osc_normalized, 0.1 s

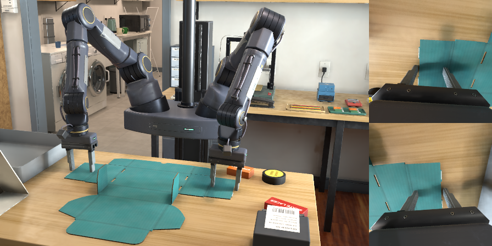R 471 -239 14, 0 5 -100, 1 -100 -5, 65. L 466 251 14, 0 -5 -100, 1 -100 5, 65. Base. Camera 1635 426 549, -93 -25 -28, -26 97 1

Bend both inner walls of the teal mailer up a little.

[-0.002, 0.007, 0.016, 0.000, 0.000, 0.000, -0.17, 0.006, -0.007, 0.017, 0.000, 0.000, 0.000, -0.17, 0.000, 0.000, 0.000]
